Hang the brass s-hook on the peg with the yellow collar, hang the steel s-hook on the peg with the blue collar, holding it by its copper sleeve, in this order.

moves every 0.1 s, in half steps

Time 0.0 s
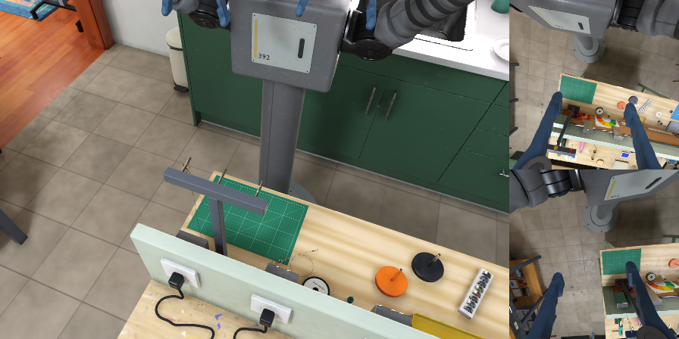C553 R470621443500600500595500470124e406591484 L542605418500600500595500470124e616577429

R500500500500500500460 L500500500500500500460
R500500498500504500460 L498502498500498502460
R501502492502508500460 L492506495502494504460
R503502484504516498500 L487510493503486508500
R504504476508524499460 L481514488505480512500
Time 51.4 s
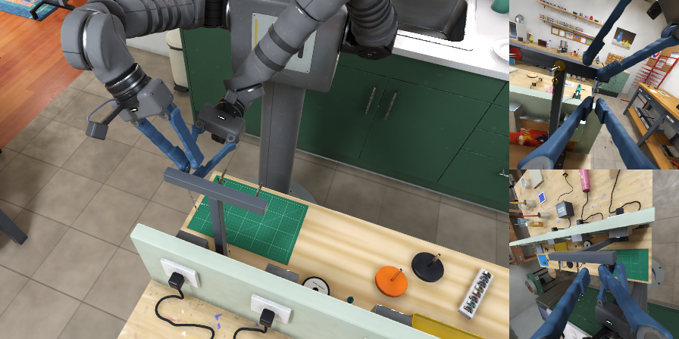C553 R473641355548585479421552531018e419621441 L468658358456518412410488542005e549582426

hold
hold
R500502500 L500500502
R500504500 L502500504
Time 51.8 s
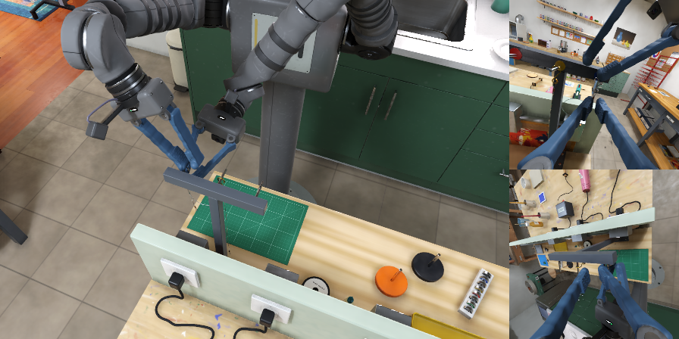C553 R473641355548585479421552531018e419621441 L468658358456518412410488542005e549582426

L503500508
R500504500498500500500 L505500512
L508500519
R500504500496500502500 L510500523500500500519
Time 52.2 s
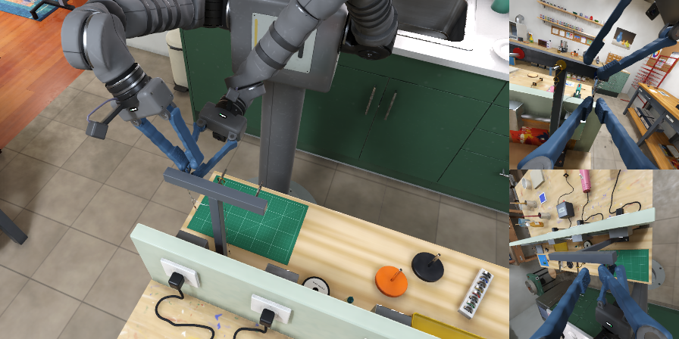C553 R473641355548585478421553531018e418622441 L469658360456518412410488542005e549581427

L510500525
R500504500496500502500 L510500527e498488518
R500504500496500502500 L510498525e496490520
R500504500494500501500 L508500523
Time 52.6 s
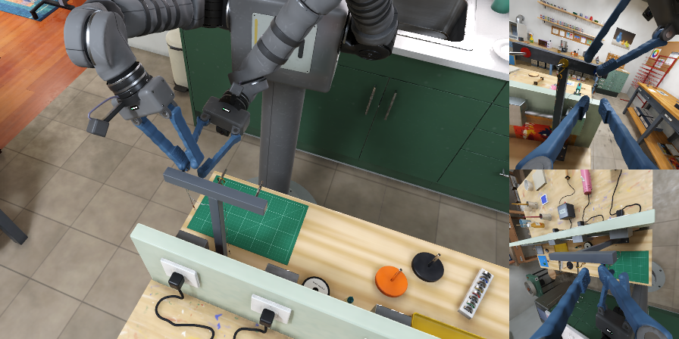C553 R473641355547585476420552529017e417622442 L471658364456518412410488542024e549580430

R500504500494500503500 L507500515
L505500509
R500504500
L502500502
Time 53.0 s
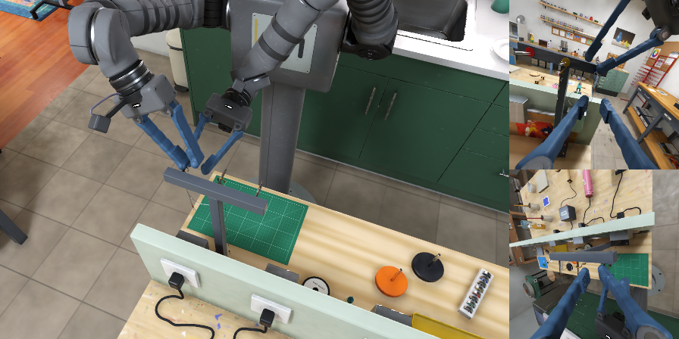C553 R473641355546585473419552528017e416622443 L472658366456518412410488542024e549579431

hold
hold
R500502500 L509500511500500500516
R500500502 L518500522
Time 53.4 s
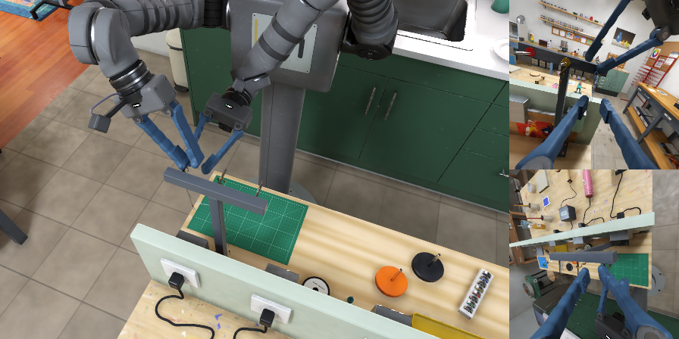C553 R473641355546585473419552528017e416622443 L472658367456518412410488542024e549579431

R502494502 L529500533
R502490504 L535502539e508482523
R501478506 L538500542e507480529
R501470512498500500522 L540500542e507480533
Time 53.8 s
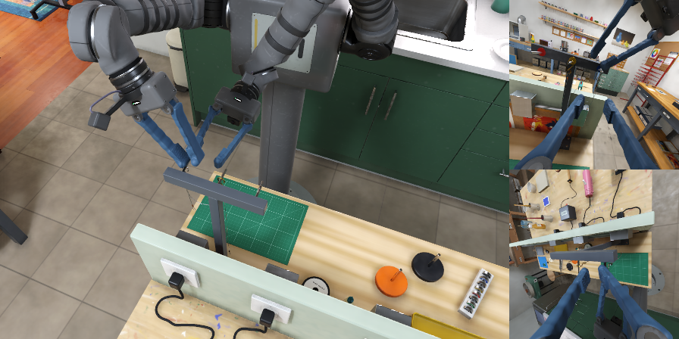C553 R474640356546585474419552528018e416621443 L478658373456518412410488542040e551576435

R498460528 L540500542e507482531
R494456548 L538500542e510482527
R488452569 L533500537e508486523
R483450583 L527500531e506488519
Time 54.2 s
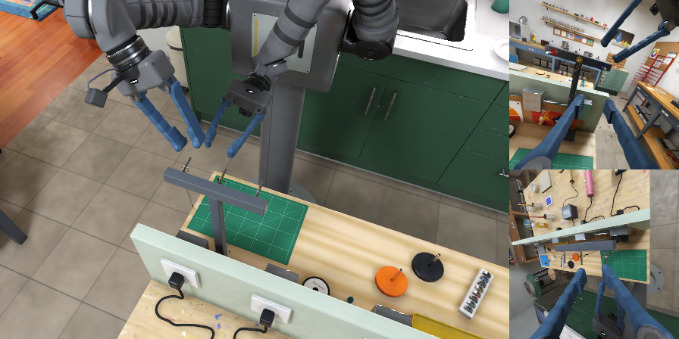C553 R473633363546585473419552528039e413618447 L484658380456518412410488543040e553573439

R482454585 L518500518
R483460579
R489470559
R492478541
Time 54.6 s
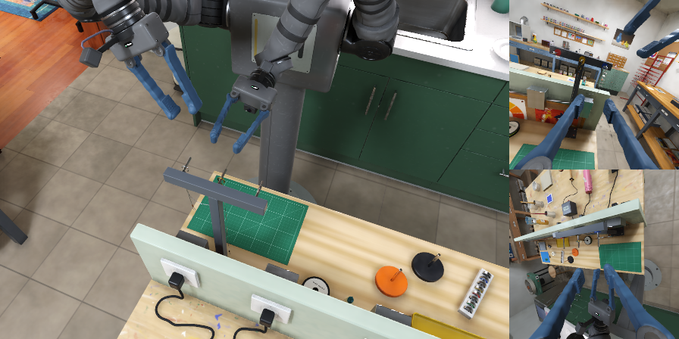C553 R470625376546585472419553528040e406616455 L486658382456518412410488542040e553572441

R496488524
hold
hold
hold
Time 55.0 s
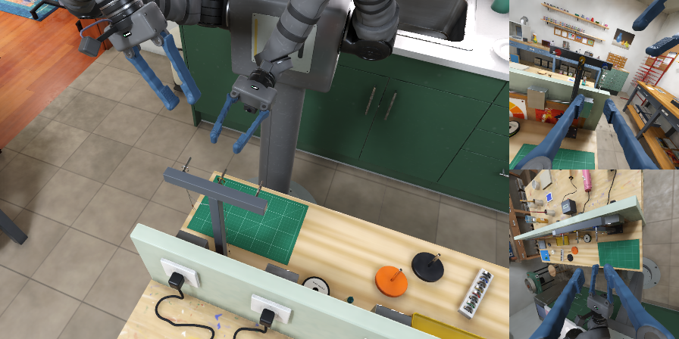C553 R469624379546585473419552528040e405615457 L486658382456518412410488542040e553572441

hold
hold
hold
hold
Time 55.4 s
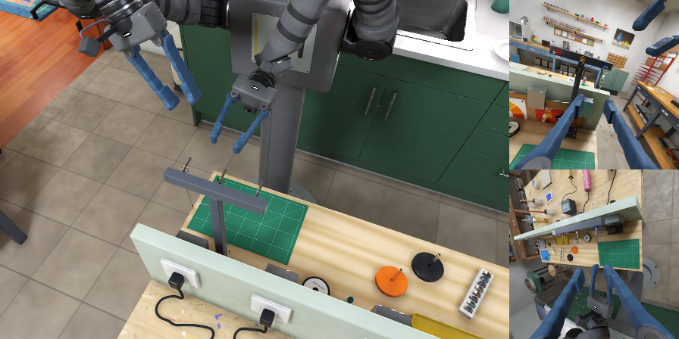C553 R469624379546585473419552528040e405615457 L486658382456518412410488542040e553572441

hold
hold
hold
hold
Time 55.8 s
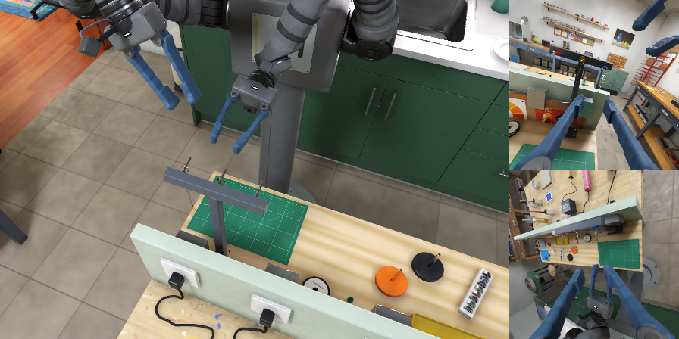C553 R469624379546585473419552528040e405615457 L486658382456518412410488542040e553572441

done
